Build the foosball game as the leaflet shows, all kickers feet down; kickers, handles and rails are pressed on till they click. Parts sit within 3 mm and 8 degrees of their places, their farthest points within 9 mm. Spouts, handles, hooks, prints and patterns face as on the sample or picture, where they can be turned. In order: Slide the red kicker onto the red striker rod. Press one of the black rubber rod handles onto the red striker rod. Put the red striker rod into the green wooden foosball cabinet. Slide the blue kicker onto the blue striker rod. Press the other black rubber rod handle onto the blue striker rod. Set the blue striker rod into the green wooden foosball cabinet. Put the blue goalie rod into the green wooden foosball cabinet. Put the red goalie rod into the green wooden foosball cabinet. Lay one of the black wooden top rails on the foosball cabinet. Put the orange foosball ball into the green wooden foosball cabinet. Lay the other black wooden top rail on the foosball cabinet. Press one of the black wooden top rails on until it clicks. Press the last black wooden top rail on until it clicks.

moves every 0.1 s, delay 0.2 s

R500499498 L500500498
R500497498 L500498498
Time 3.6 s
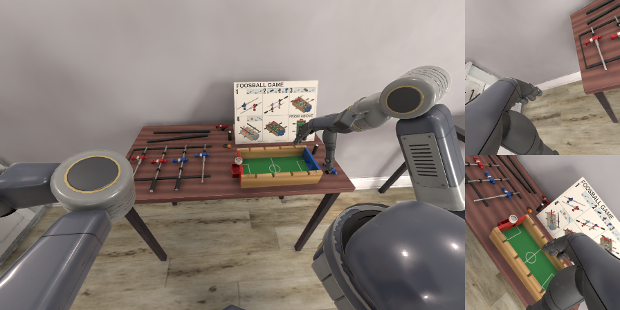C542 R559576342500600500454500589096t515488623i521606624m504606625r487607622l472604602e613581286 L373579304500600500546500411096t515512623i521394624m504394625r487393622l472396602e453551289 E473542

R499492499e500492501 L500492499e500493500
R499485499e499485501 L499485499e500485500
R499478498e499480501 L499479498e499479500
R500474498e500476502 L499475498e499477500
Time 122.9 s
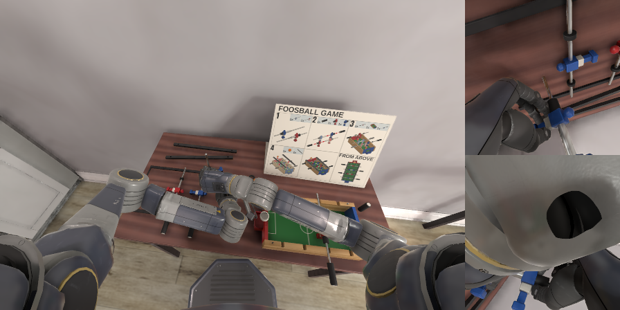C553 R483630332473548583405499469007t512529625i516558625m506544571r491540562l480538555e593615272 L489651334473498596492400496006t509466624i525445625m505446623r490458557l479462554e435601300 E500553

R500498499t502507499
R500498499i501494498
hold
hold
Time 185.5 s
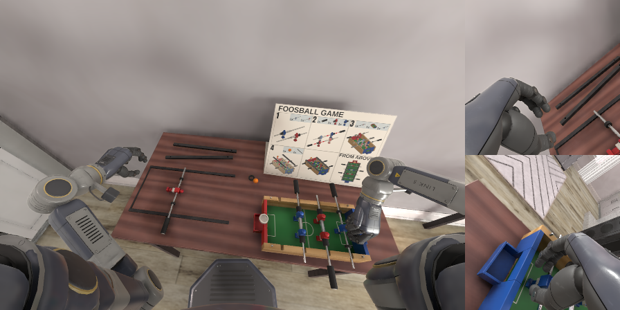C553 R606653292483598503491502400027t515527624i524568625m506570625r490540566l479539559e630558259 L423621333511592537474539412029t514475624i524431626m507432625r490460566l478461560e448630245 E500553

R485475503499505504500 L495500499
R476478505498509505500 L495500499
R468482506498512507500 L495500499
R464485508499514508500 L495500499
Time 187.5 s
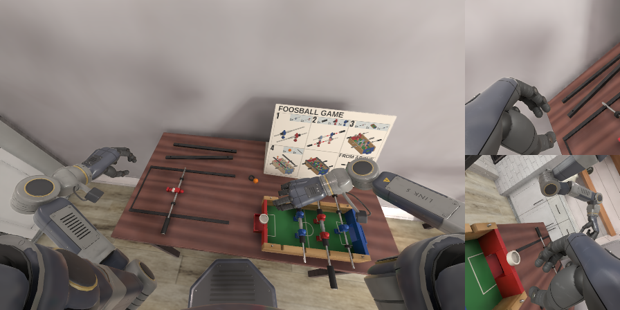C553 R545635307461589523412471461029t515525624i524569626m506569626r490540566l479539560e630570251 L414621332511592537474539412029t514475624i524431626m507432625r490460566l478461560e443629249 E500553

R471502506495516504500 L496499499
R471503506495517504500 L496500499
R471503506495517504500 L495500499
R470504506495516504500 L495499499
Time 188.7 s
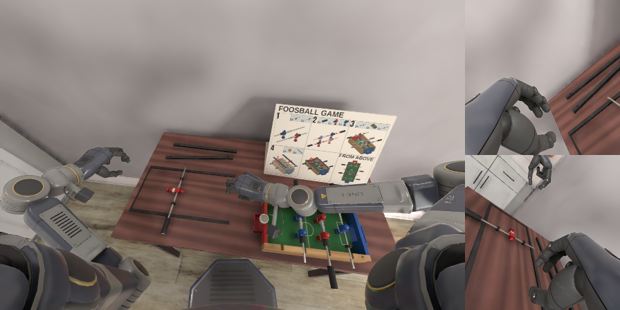C553 R505641317464590526419456540029t515525624i524569626m506569626r490540566l479539560e616571287 L408622332511592537474539412029t514475624i524431626m507432625r490460566l478461560e439628250 E500553

R470506507493515503500e464518525 L496499499
R469507508492515503500e463522519 L496499499
R468508508492516503500e462524515 L496500499
R468508508492516503500e461525511 L497500499
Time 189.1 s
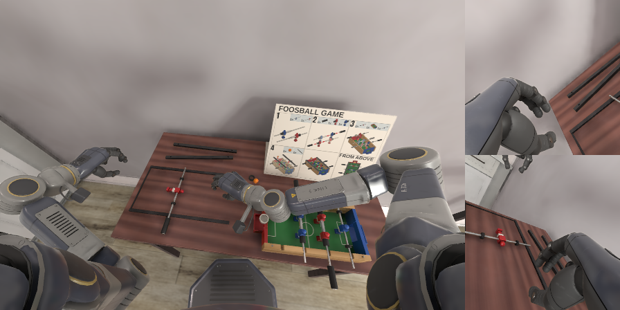C553 R491644320466591524434459563029t515525624i524569626m506569626r490540566l479539560e601578301 L406621332511592537474539412029t514475624i524431626m507432625r490460566l478461560e438628251 E500553

R468508507492515503500e461524508 L497499499
R468508508492515502500e460522506 L496499499
R468508508491515501500e458520503 L496499499
R468509508491515501500e456517501 L496499499
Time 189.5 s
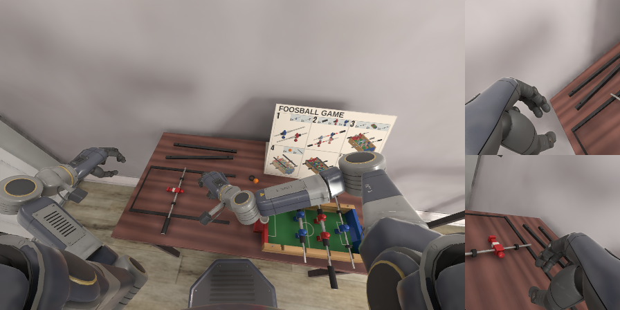C553 R477648324467592519453466582029t515525624i524569626m506569626r490540566l479539560e584588306 L404621332511592537474539412029t514475624i524431626m507432625r490460566l478461560e437628251 E500553

R468509508492515501500e454513500 L496499498
R470508507492514500500e456509499 L497499498
R482505503495509500500e473504499 L499499499
R495501500
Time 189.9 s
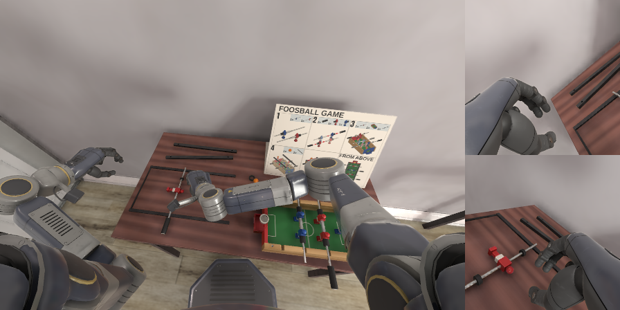C553 R463653327470595513474479594029t515525624i524569626m506569626r490540566l479539560e565596306 L402622332511592537474539412029t514475624i524431626m507432625r490460566l478461560e436628252 E500553

hold
L502499499
hold
hold
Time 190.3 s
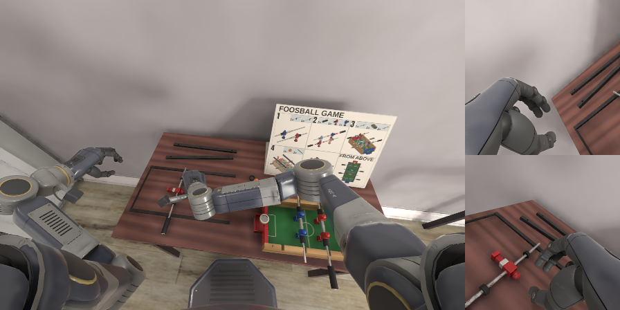C553 R460654328471595512479482596029t515525624i524569626m506569626r490540566l479539560e557597306 L402622332511592537474539412029t514475624i524431626m507432625r490460566l478461560e436627252 E500553

R501499499
R502499499 L500499499
hold
hold
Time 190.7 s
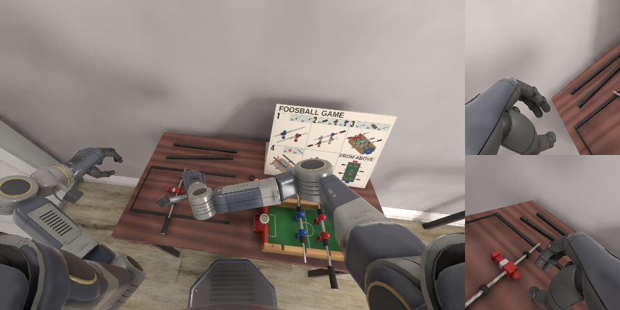C553 R460653328471595512479481596029t515525624i524569626m506569626r490540566l479539560e558597306 L402622332511592537474539412029t514475624i524431626m507432625r490460566l478461560e436627252 E500553

hold
R486504503496507499500 L499499499
R472509507492513498500 L497499499
R467511507491515497500 L495500499
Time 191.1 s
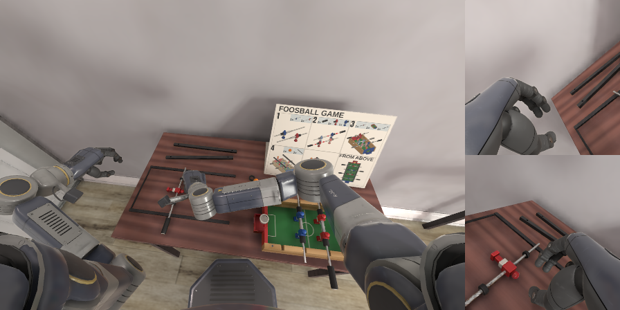C553 R459654328471595512480482596029t515525624i524569626m506569626r490540566l479539560e558597306 L402622332511592537474539412029t514475624i524431626m507432625r490460566l478461560e436627252 E500553

R469509507492515496500e447492493 L496500499
R474508506494513496500e451489491 L497499498
R479506505495510496500 L499498498
R486504503496507497500 L500499499
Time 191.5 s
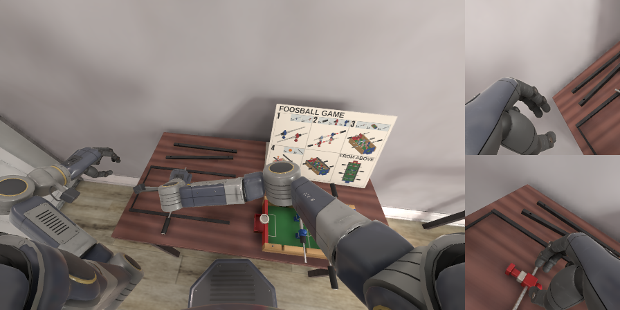C553 R446658331479598505501496600029t515525624i524569626m506569626r490540566l479539560e537596303 L400622332511592537474539412029t514475624i524431626m507432625r490460566l478461560e435627252 E500553

R492502501498505499500
R497501500 L501499499
hold
R502499500500500500500
